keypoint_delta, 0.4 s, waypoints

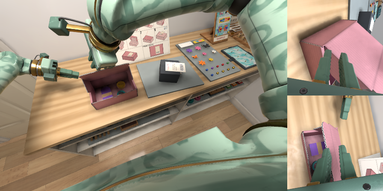R -168 241 290, -57 77 29, -32 -53 78, 15. L -336 395 376, 83 52 21, 55 -83 -11, 15. Base. Camera 524, 0 84 54, 100 0 0

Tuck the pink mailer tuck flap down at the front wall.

R502518487505512489487471533 L511505505534450494466551508 B500500500
